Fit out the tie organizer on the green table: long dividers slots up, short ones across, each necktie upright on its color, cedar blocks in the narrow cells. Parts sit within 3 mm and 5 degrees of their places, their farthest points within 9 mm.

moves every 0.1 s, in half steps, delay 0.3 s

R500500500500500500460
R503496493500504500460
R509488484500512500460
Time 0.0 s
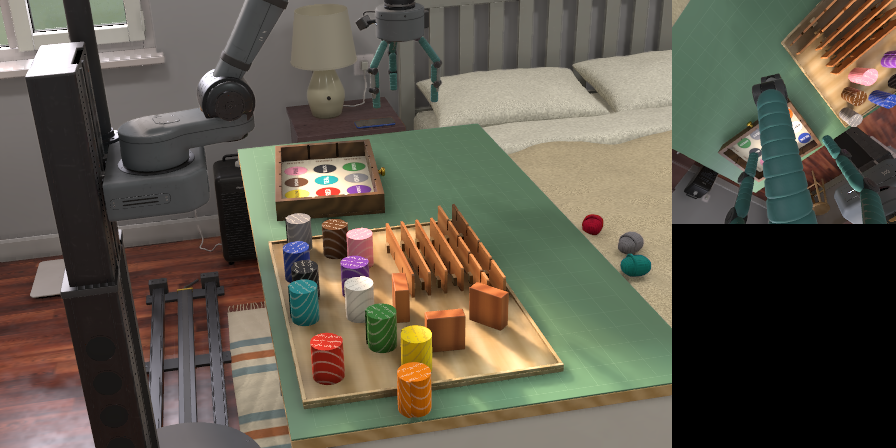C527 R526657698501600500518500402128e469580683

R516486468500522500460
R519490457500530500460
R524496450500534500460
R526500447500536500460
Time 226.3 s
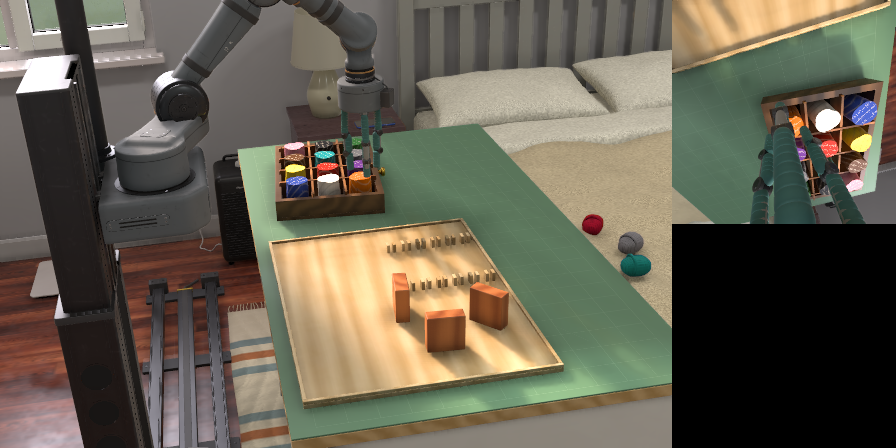C527 R507694696501600500420501440052e459587682

R538496400500496500500
R540498399498494500500
R538498400498494500500
R538500402500496500500e533514446
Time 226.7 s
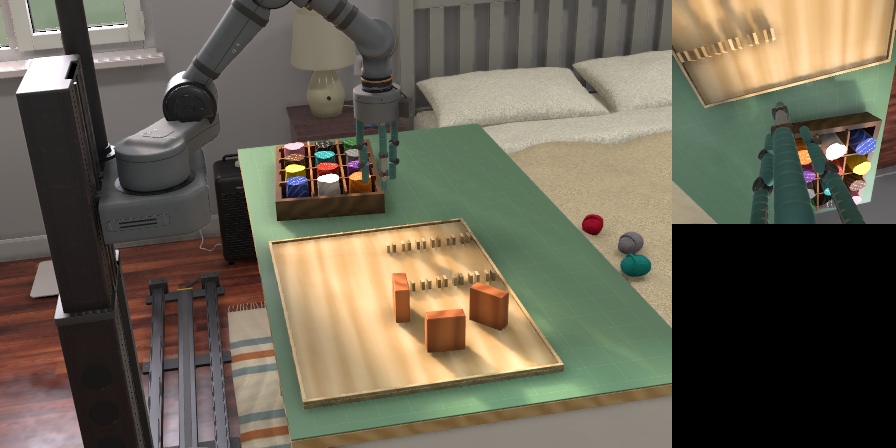C527 R515693673501600501422501437052e466587669

R538500400500496500500e535518443
R538500400500494500500
R540500399500494500500
R540500399500494500500
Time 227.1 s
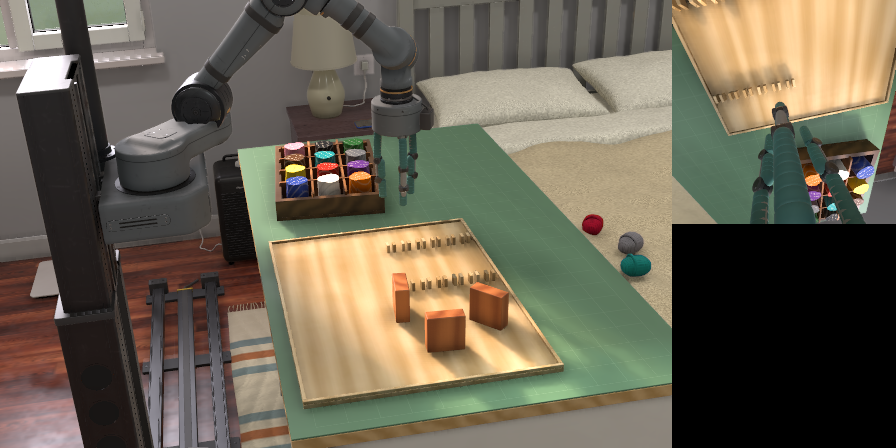C527 R524693651501600501425501434052e474589657

R538502400
R538502400500496498500
R538502400500494498500
R538502400500494498500
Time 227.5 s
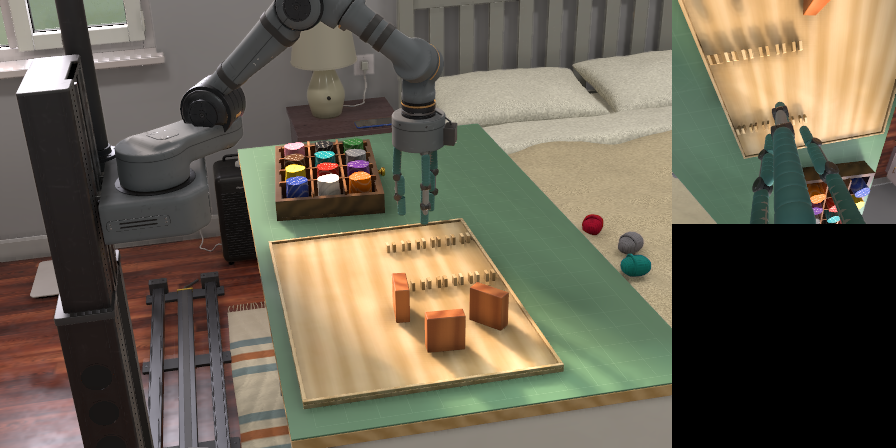C527 R532693629500600501428500431052e483593643

R540502399500494500500
R540502399500494500500
R540504399500496498500
R538506402500496498500
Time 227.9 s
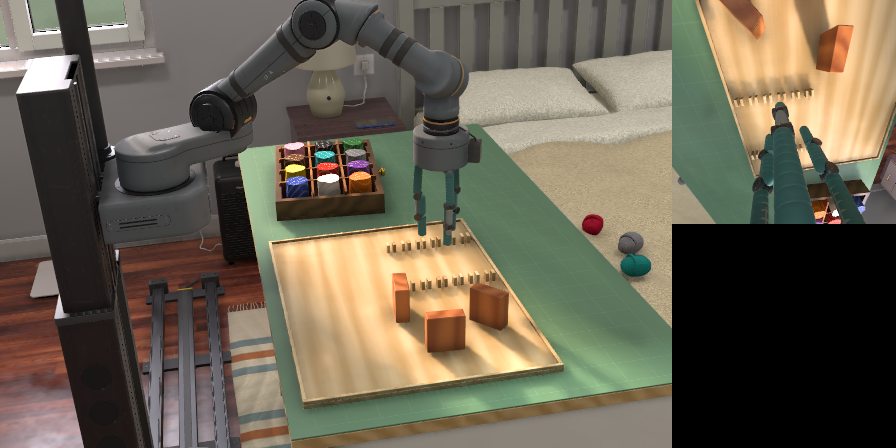C527 R540693606500600501431500428052e491599627

R535506407500496498500
R531508418500496498500
R526510433500496498500
R519512455
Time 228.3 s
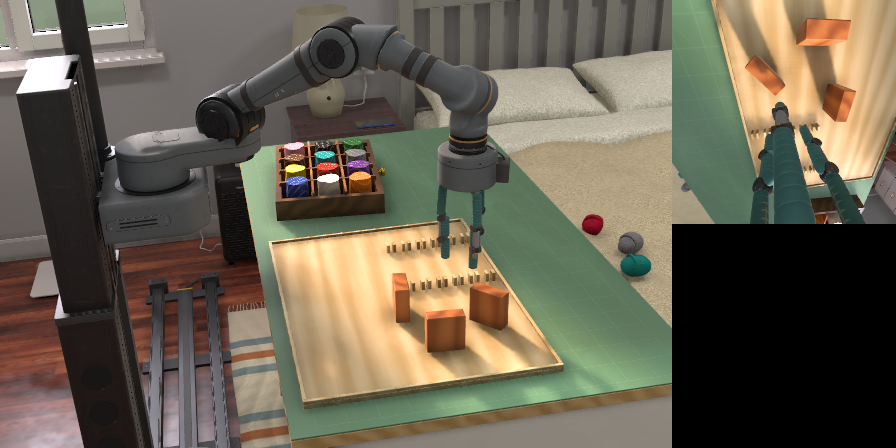C527 R548694585499600501434500425052e499609609

R511514475
R506510490
hold
hold
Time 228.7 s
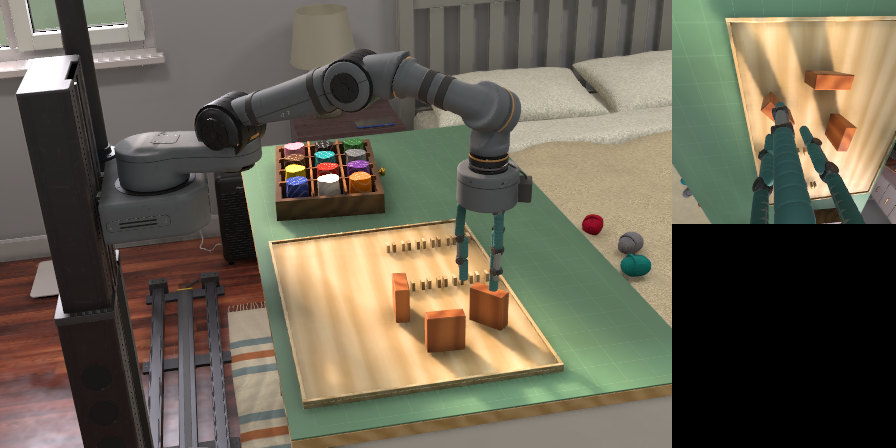C527 R553696571499600501435500424052e502617599

hold
hold
R502514500
R504528499500498500500
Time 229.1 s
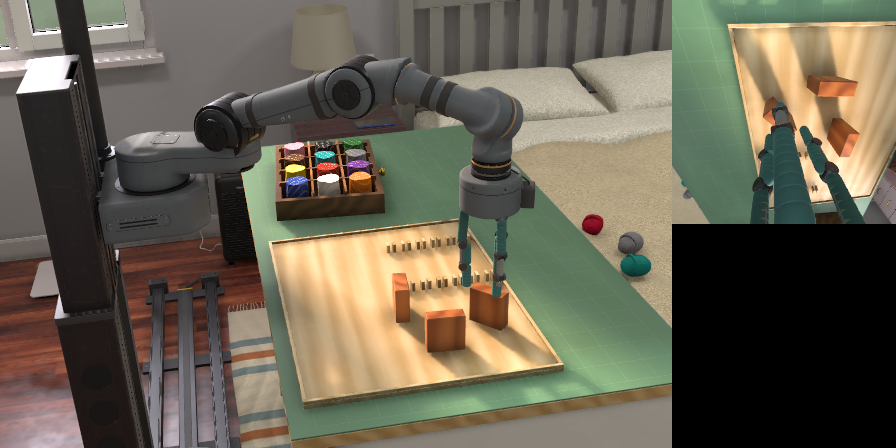C527 R553697571500600500435500424052e502618599

R504530499
R500524500
R500512500
hold
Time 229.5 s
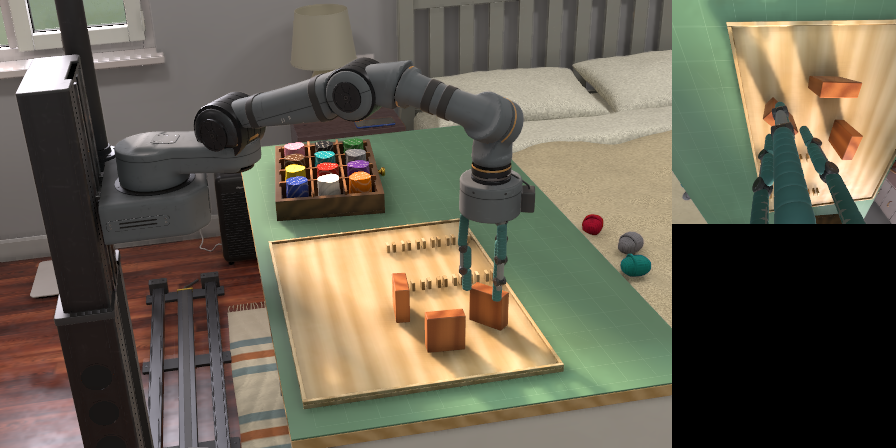C527 R554701571500600501436500423052e503620599

R500500500
R500500500500500498478
R500500500
R500500500500500500500
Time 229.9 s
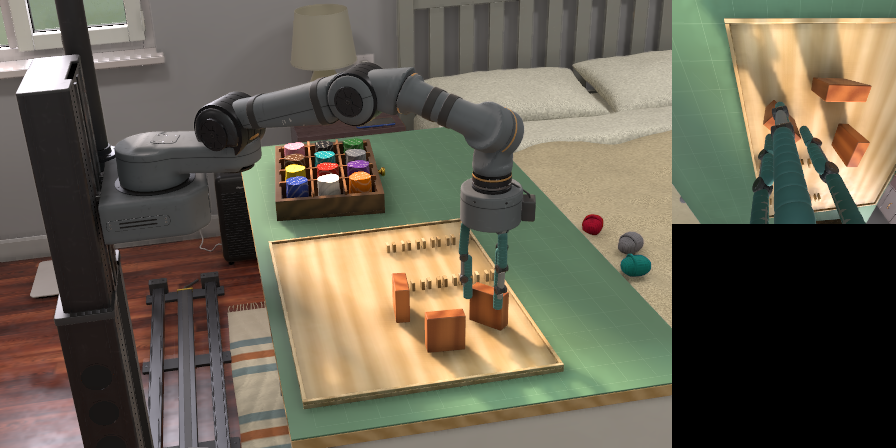C527 R554703571500600500436500423052e503621599

hold
R500500500
R500500500
hold
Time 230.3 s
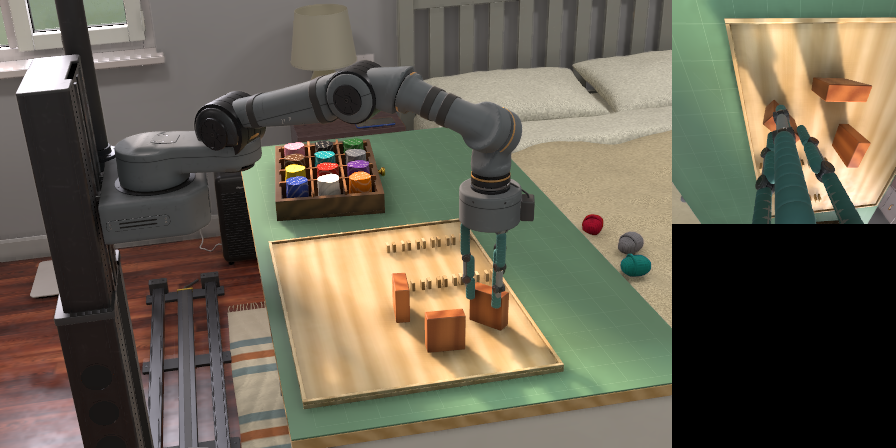C527 R554703571501600500436501423038e503620599

hold
hold
hold
R500476502
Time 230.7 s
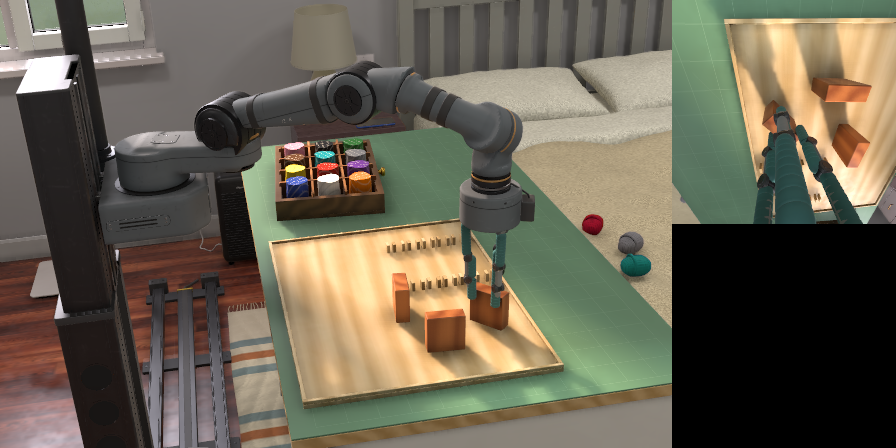C527 R554703571500600500436501423037e503620599

R497452507
R488446529500496500500
R478452558500494500500e481446555
R469460584500492502500
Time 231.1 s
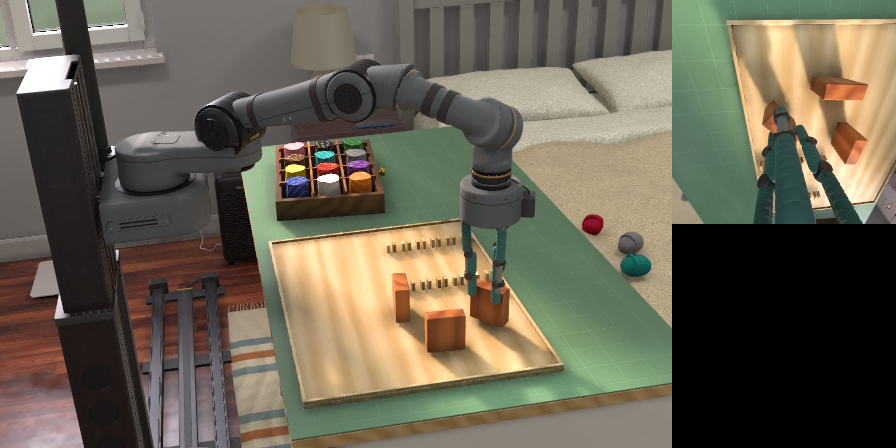C527 R554698571501600500436501423037e502617599

R464470598498490502500
R460478599498488502500
R460480601500488502500
R460484601500490502500
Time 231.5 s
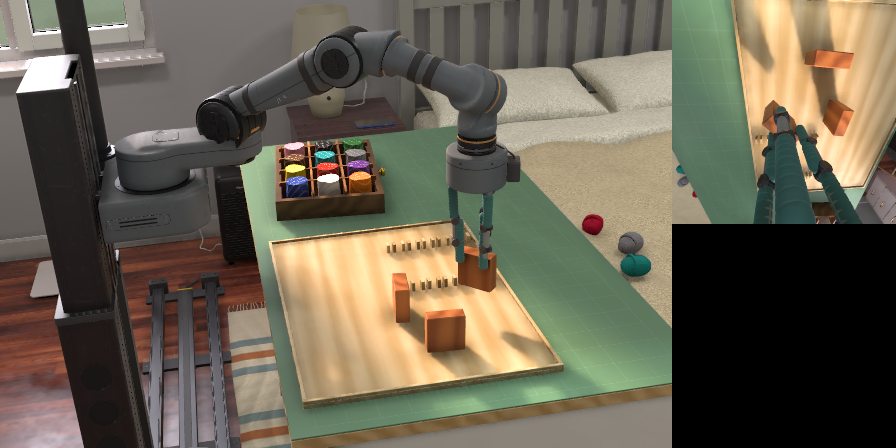C527 R548690588501600500441501419037e496604614

R461488603500490502500
R461488603500488502500
R460488601500488502500
R460490601500490502500
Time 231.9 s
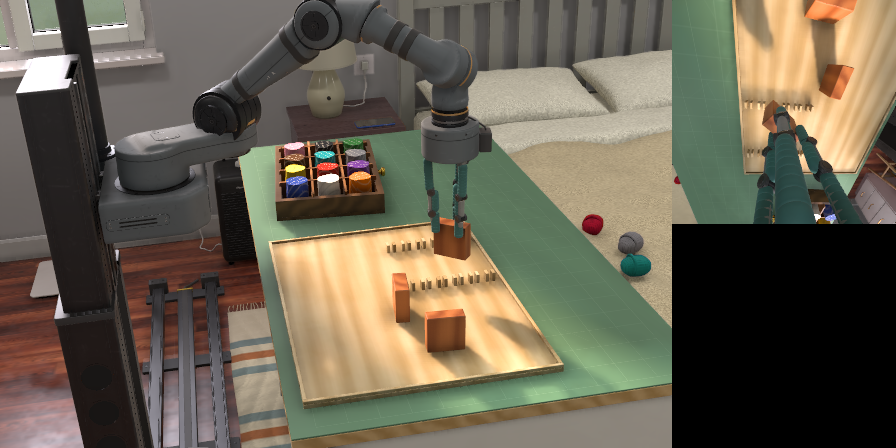C527 R540686610501600500448501415037e487594632

R463492602500490502500
R463492602500488502500
R462492600502488502500
R460494601502490500500
